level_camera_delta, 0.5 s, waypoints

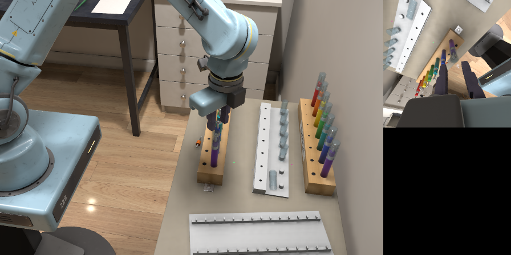R 69 505 591, 0 100 -1, -78 -1 -63, 26. Camera 684, 0 67 74, 100 -1 0

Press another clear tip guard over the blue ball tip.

R584523525500500500500
